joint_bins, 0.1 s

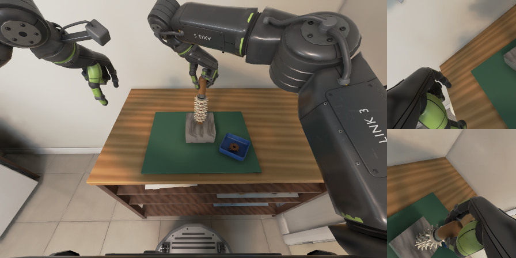R joints 112 -4 -103 57 -94 113 -57, 555 -29 1072, 0 0 -100, 33 -94 0, 19, tips 8 30 123, 25 62 125, 8 65 125, -10 43 56, -22 42 51. L joints 105 60 -74 118 79 -93 56, 455 241 1108, -1 1 -100, -100 0 1, 47, tips 15 -4 123, 15 -89 124, 6 -44 74, -10 -41 66, -22 -39 60. Torso joints 382. Base. Head 0 49. Camera 102 3 1348, 66 0 -75, 0 -100 0

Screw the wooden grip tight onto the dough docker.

128 128 128 128 128 128 128 13 120 114 135 130 134 130 129 136 131 128 127 128 128 128 128 128 128 128 128 128 128 128 124 128 128 128 128 128 128 128 128 128 128 128 128 128 128 128 128 128 128 128 128 128
